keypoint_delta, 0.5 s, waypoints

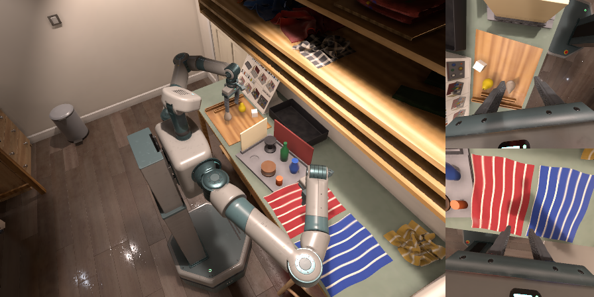R 256 1131 604, 0 100 0, 44 0 -90, 49. L -68 1101 1305, -9 99 7, -64 0 -77, 80. Base. Camera 1318, -8 75 66, 99 11 0

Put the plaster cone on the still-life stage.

R499500499502500501502500501 L462579603482498534515497498 B500500500
